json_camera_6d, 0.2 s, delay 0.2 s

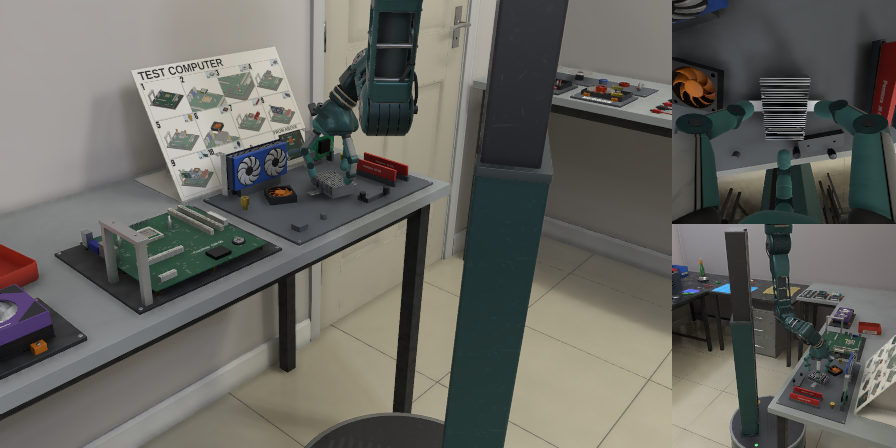R -3 -118 1468, -2 90 43, 100 -2 8, 80, tips 0 -48 152, 42 24 152, -42 24 152. Base. Camera 579, 2 -90 -43
{"arm": {"position": [-0.003, -0.118, 1.468], "rotation": [-0.082, -0.430, 0.899, 0.996, -0.018, 0.082], "gripper": 0.080, "thumb": [0.000, -0.048, 0.152], "index": [0.042, 0.024, 0.152], "middle": [-0.042, 0.024, 0.152]}, "base": [0.000, 0.000, 0.000]}

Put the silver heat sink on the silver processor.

{"arm": {"position": [-0.002, -0.099, 1.477], "rotation": [-0.082, -0.426, 0.901, 0.996, -0.012, 0.085], "gripper": 0.080, "thumb": [0.000, -0.049, 0.152], "index": [0.042, 0.024, 0.152], "middle": [-0.042, 0.024, 0.152]}, "base": [0.000, 0.000, 0.000]}
